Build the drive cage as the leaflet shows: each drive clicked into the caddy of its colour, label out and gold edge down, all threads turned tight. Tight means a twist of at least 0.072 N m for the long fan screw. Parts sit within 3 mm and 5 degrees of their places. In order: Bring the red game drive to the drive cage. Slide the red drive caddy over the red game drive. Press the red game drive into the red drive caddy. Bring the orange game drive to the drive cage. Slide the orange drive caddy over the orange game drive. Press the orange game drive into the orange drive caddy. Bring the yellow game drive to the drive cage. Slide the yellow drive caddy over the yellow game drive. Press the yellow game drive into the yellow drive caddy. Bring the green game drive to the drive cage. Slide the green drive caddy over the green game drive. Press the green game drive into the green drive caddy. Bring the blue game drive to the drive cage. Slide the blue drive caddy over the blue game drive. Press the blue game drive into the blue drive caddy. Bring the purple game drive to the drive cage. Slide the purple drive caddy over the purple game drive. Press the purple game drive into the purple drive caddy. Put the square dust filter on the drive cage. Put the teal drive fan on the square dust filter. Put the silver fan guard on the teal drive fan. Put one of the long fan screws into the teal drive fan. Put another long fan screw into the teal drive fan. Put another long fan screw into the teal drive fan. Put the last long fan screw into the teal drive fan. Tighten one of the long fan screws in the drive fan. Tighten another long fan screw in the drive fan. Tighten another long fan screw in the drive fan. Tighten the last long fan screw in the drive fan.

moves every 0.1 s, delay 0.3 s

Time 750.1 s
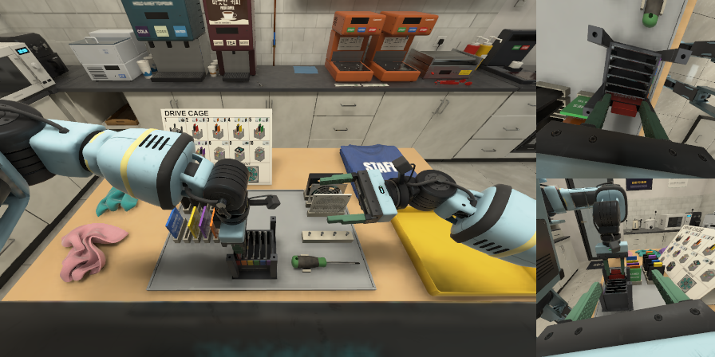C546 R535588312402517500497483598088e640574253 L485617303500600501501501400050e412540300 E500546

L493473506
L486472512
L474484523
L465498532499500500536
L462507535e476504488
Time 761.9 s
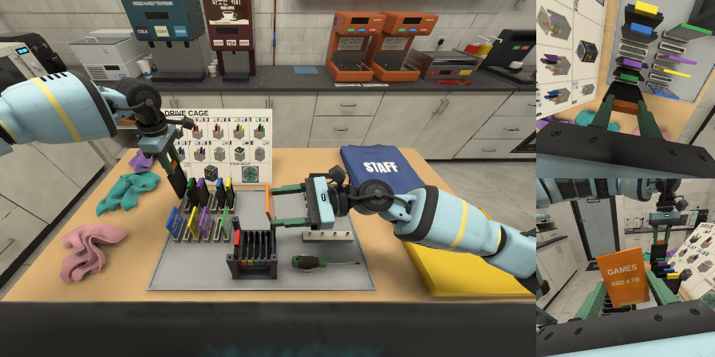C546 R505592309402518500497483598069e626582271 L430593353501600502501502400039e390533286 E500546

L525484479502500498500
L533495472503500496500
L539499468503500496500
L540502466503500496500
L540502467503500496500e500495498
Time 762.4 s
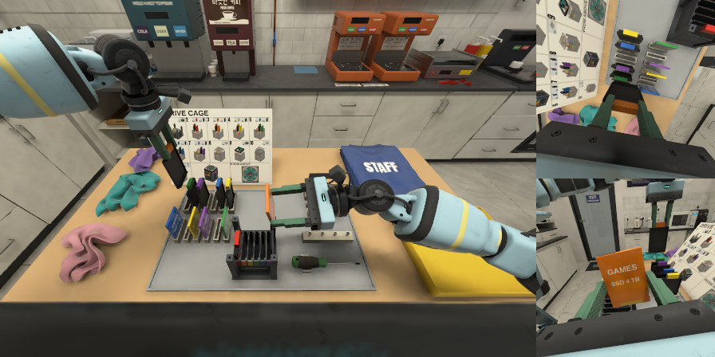C546 R505592309402518500497483598069e626582270 L441578344504600505502505400039e388527283 E500546

L540503467503500496500e504493501
L540502467503500496500e506494503
L539503467503500496500e509496506
L540501468503500495500e513494508
L540502469503500496500e518494511
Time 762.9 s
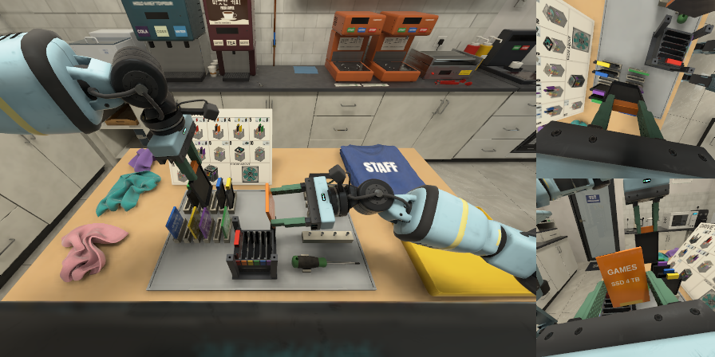C546 R505592309402518500497483599069e626582271 L463580326510599511503511401039e389524284 E500546

L540500472503501497500e523492513
R500499500 L539498479502501497500e527490513
L536498487501500498500
L527496495
L517498499
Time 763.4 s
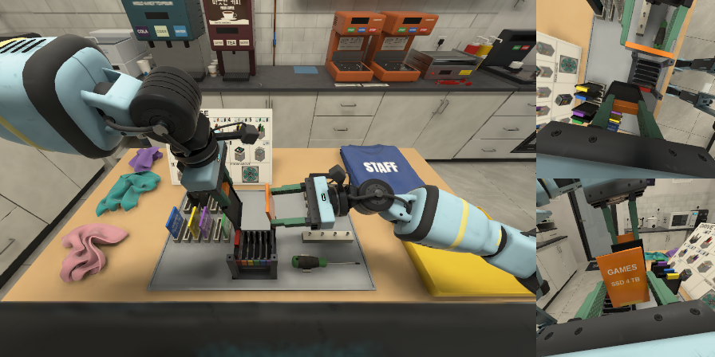C546 R505592309402518500497483598069e626582271 L485580311517597517503516401039e400520290 E500546

L507499499
hold
L500499500
hold
hold
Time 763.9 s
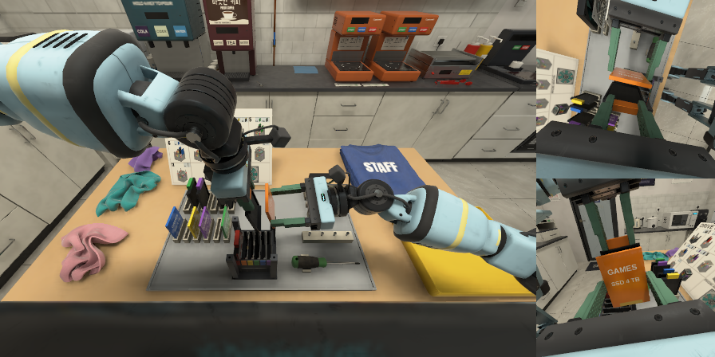C546 R505592309402518500497483598069e626582271 L494579309518597517503517401039e408518293 E500546

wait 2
L507498500501500500500
L515496500
L516496500501501500500
L512497499
L509498500
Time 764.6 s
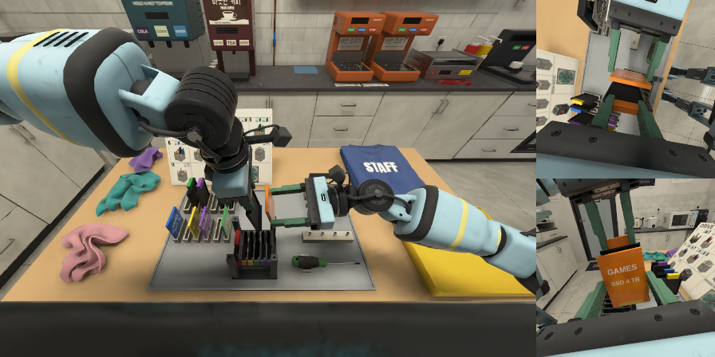C546 R505592309402518500497483598069e626582271 L496578309518597518503518402039e412518294 E500546

L507499500
L507499499
L507498500
hold
L501500500
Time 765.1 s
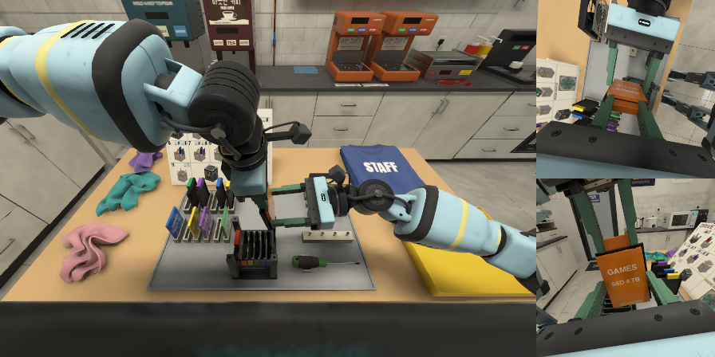C546 R505592309402518500497483598069e626582271 L502577309518597518502518402039e416517296 E500546

hold
hold
hold
R500500500500500500531
hold
hold
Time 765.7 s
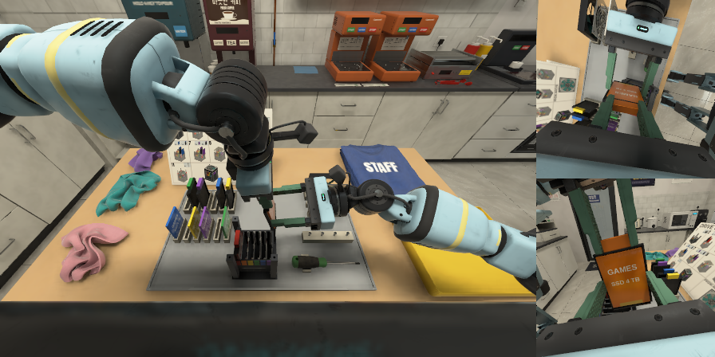C546 R505592309402518500497483598069e626582271 L504577309518597518502518402039e417517296 E500546

hold
hold
hold
R499500499 L500499500500496500500
R497500498 L500499500499489498500
R495501498 L500500500496478496500e500495498
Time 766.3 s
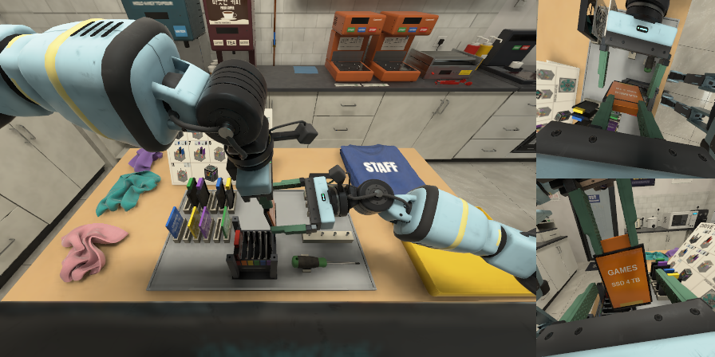C546 R505592309402518500497483598100e626582271 L504577309518597518502518402039e417517296 E500546

R495501498 L499500500494466493500
R496501498 L500500500493458492500
L500500500492456492500
L500499500492456492500e502492497
L500499500493455492500
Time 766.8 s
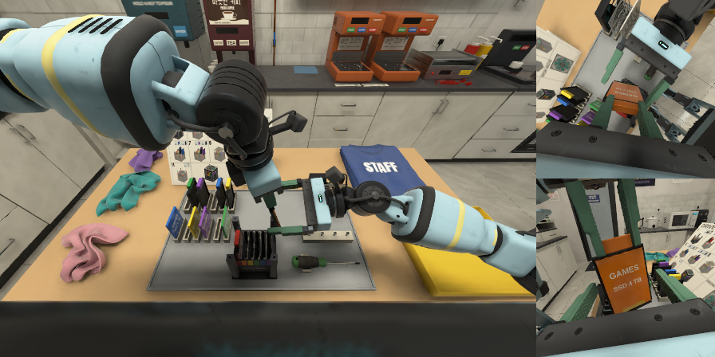C546 R503592308402518500497483598100e625582272 L504577309518597519551507414039e418515295 E500546

L500500500493457492500
L500500500494462492500
L500500500495469494500
L500500500496479496500e501495498
R500500500500500500460 L500500500498489498500
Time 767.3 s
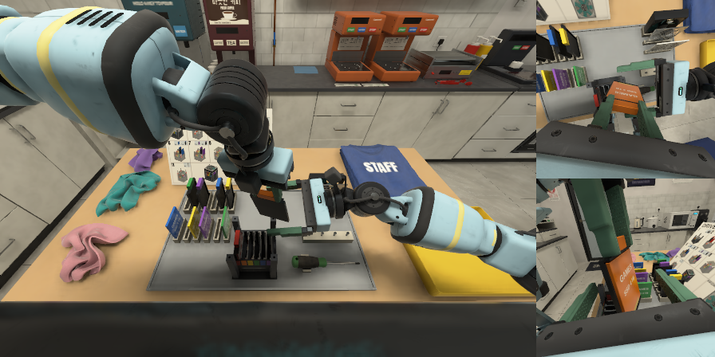C546 R503592308402518500497483598100e625582272 L504577309518597519597487478039e418512294 E500546

R498500500500500500460
R498500500500500500460
R499500500500500500460 L500499500500500500500
R500500500500500500460
R500500500500500500460 L500500500
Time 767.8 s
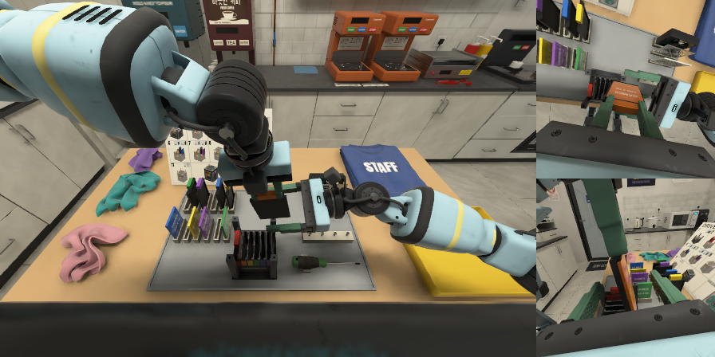C546 R502592308402518500497483598069e624582272 L504576309518597519598482499039e418510293 E500546

R500500500500500500460
hold
hold
hold
hold
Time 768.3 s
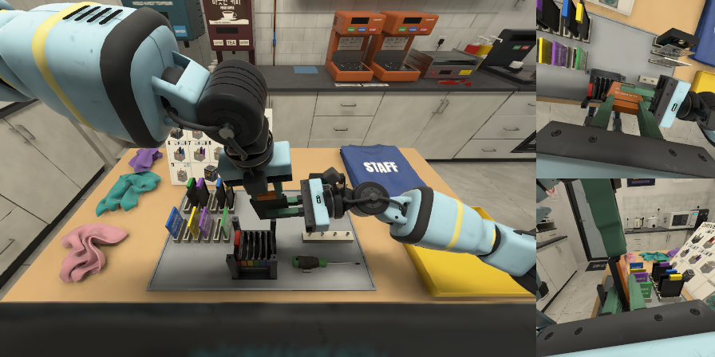C546 R502592308402518500497483598009e624582272 L504577309518597518598482499039e418510293 E500546

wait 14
R500500500499499500517
hold
R500500500500500500500
hold
R503500500500500500540
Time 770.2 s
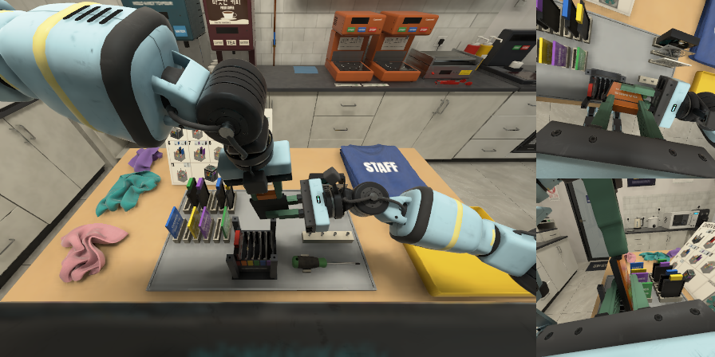C546 R502592308402518500497483599025e624582272 L503576309518597519598482499039e418510293 E500546

R510499501500500500540
R521497502500500500540
R533496504500500500534e518492480
R541494504e521490476 L500499500500503501500
R545494504500501501500e521490473 L500499500502510502500
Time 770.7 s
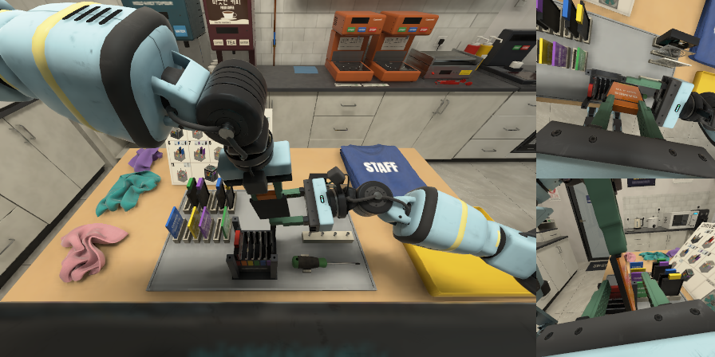C546 R507592308402518500497483599068e627581269 L504576309518597519598482499039e418510293 E500546

R543496504 L500501500504521504500
R537494504 L500499500506533506500
R529496503 L500500500507541508500
R519497503 L500500500507544508500
R510498502 L500500500507544508500
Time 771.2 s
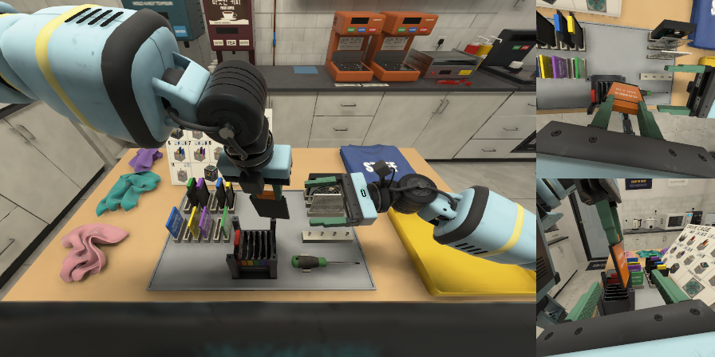C546 R530589311402517501498483599088e638576256 L503577309517597519594490467039e418512294 E500546

R504499501 L500500500508544508500e499503501
L500499500508543508500
L500499500507539507500
L500500500505531506500
L500500500503521504500
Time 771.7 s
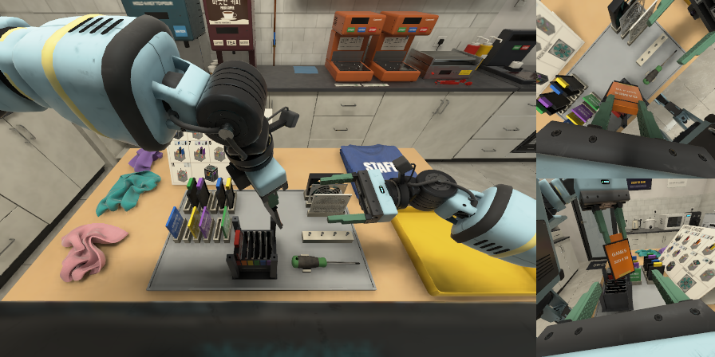C546 R535588312402517501498483599088e640574253 L504577309518597519538511408039e418515295 E500546

L499500499501512503500
L494501498499505503500
L488503495496501505500
L480506491493500508500
L476507491492500509500
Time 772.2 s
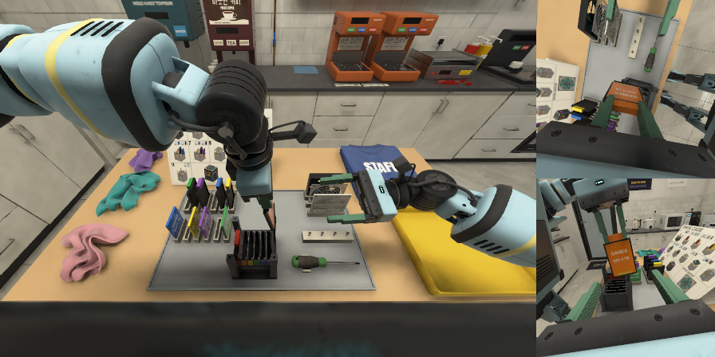C546 R535588312402517501498483599088e640574253 L502577309516597517503517401039e417517296 E500546

L477506491492500509500e495499498
L482505493493499507500e497498498
L488503495495499505500
L493501497
hold
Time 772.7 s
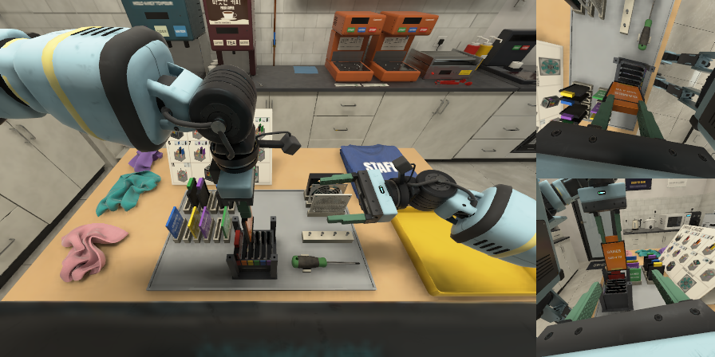C546 R535588312402517501498483599088e640574253 L491580304502600503501503400039e414517295 E500546

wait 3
L500500500
hold
hold
L500506500499501500500
L500512500
L500518500
L500521500
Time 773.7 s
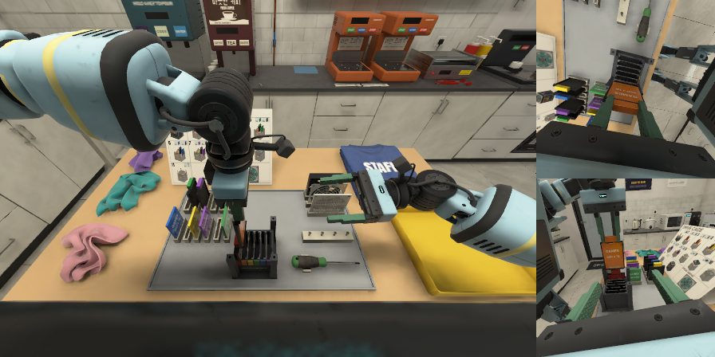C546 R535588312402517501498483599088e640574253 L490581303500600501501501400039e414518295 E500546

L500522500
L500521500
L500516500
L500511499
L500508499
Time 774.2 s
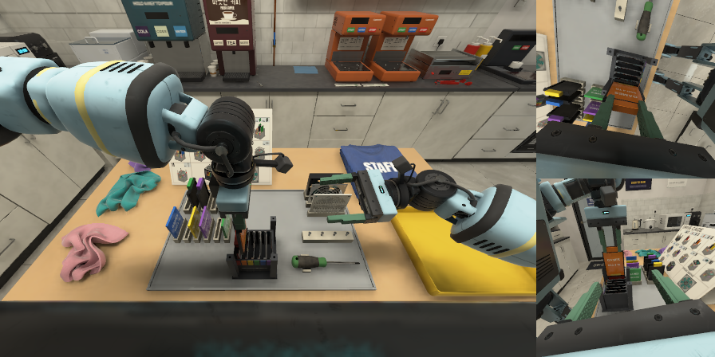C546 R535588312402517501498483599088e640574253 L489592303500600500501500400039e414524298 E500546

L500506500
L500504500
hold
hold
hold
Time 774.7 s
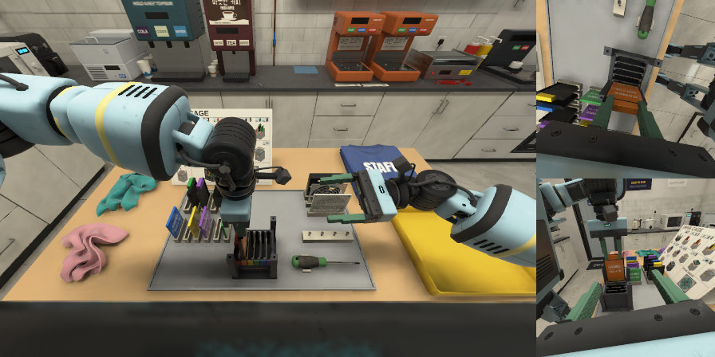C546 R535588312402517501498483599088e640574253 L489598303499600501501501400039e415526299 E500546

L500507500
L500515500
L500522500e503509503
L500525499e503510504
L500525499
L500523499
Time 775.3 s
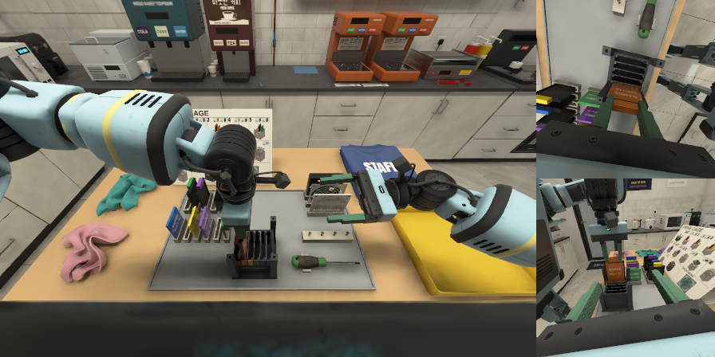C546 R535588312402517501498483599088e640574253 L489602303499600501501501400039e415529299 E500546

L501516500
L501512500
L501509500
L501508499
hold
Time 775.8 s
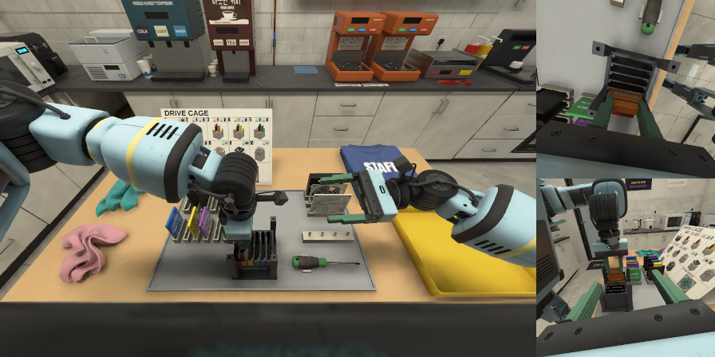C546 R535588312402517501498483599088e640574253 L489614303499600501501501400039e417535301 E500546

hold
L501501500499501499511
hold
hold
hold
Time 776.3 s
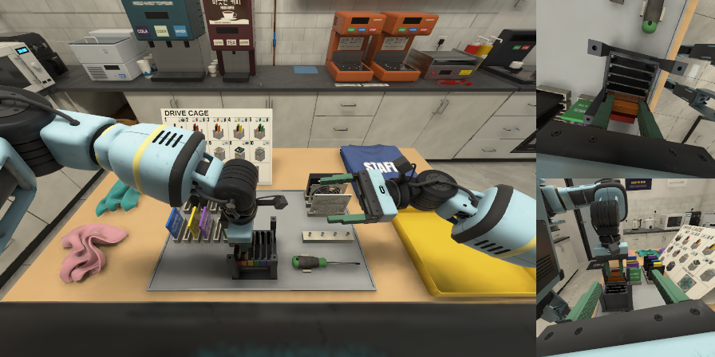C546 R535588312402517501498483599088e640574253 L489616303499600501501501400039e417536301 E500546

L500499499
L500492499
L499482501
L495473503
L488470505500500501500
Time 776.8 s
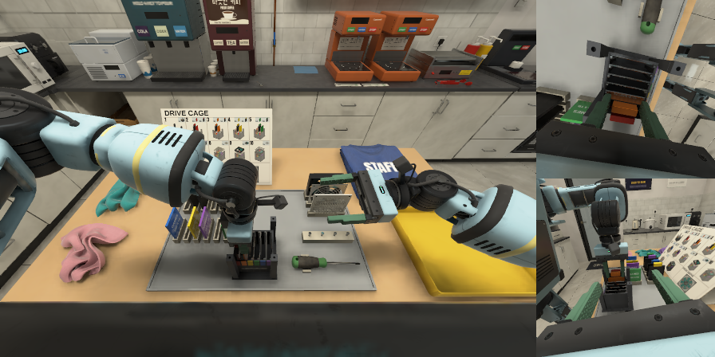C546 R535588311402517501498483599088e640574253 L489615303500600500500500400050e416536301 E500546

L475480512
L462494519500500500536e466496484
L455502522
R499500500 L455503522
L455504522
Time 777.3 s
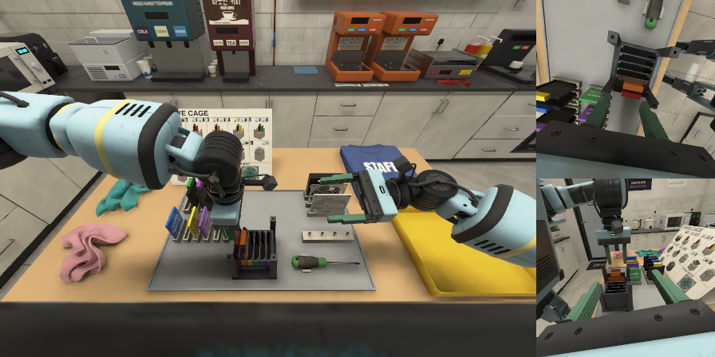C546 R535588312402517501498483599088e640574253 L479604308500600500500500400057e405530295 E500546

L456503522
L459507520
L464512518499500500500e482506487
L474518513
L484521508
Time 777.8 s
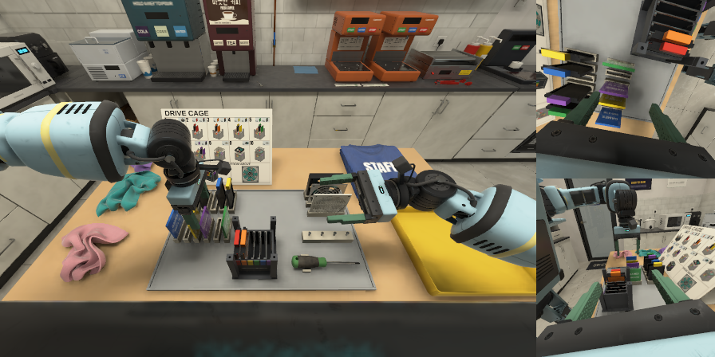C546 R535588312402517501498483599088e640574253 L454607320500600501500501400086e388534285 E500546

L492519504
L498514501
L500507500
hold
hold
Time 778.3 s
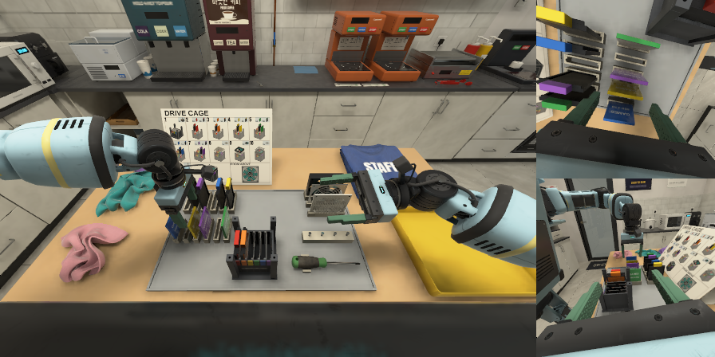C546 R535588311402517501498483599088e640574253 L445616324500600500500500400086e385538283 E500546

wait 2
L500505500
L501511501500499500500
L501515501
L500516500501499500500
L500514500
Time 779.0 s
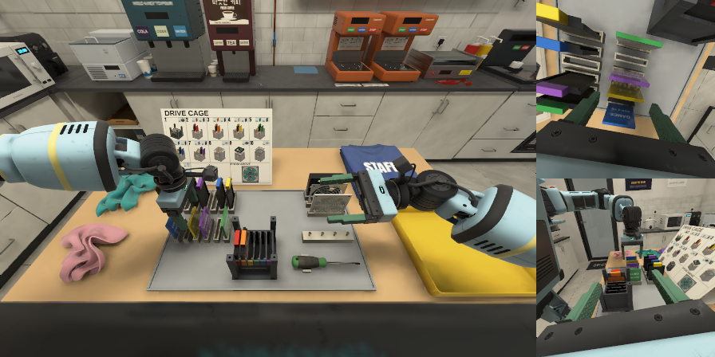C546 R535588312402517501498483599088e640574253 L445619324500600500501500400086e385540283 E500546

L500509500
L500504500
hold
hold
L500500500500500500474
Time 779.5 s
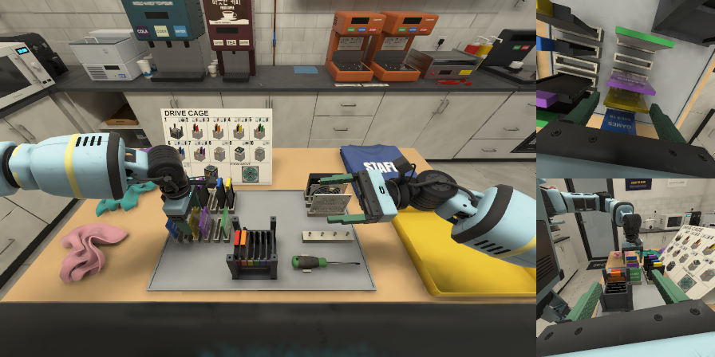C546 R535588311402517501498483599088e640574253 L445625324500600501502501400086e386543284 E500546

hold
hold
hold
hold
hold
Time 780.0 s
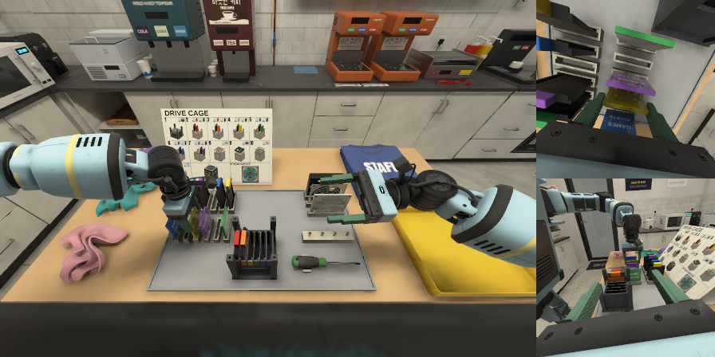C546 R535588312402517501498483599088e640574253 L445625324500600501502501400069e386543284 E500546

R492501499 L500491500
R484502498 L500479500
R477502498 L499465500e497481495
R472503497 L500453500e497476493
R470504497 L500448500e498476493
R470504497 L500448500
R470504497 L503452500
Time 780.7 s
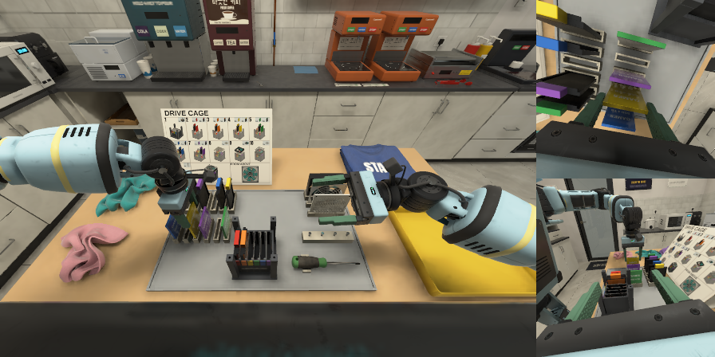C546 R526589311402517501498483599088e636577258 L445611324500600501502501400069e384536282 E500546

R472502497 L508455499
R479503498 L521469495502500499500
R486502499 L535482491503500497500
R494501499 L546492488504500496500e520488513
L551496487504500495500e526488516
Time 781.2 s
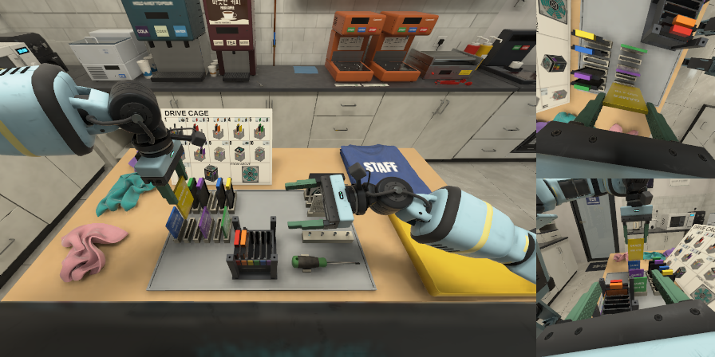C546 R511591309401517501498483599088e629581267 L448587324501600501502501400069e385525280 E500546

L552498487504500495500
R500500500 L551498486504501495500
L551498486505501495500
L551498487505500495500e536491515
L548499488504500496500e536491513
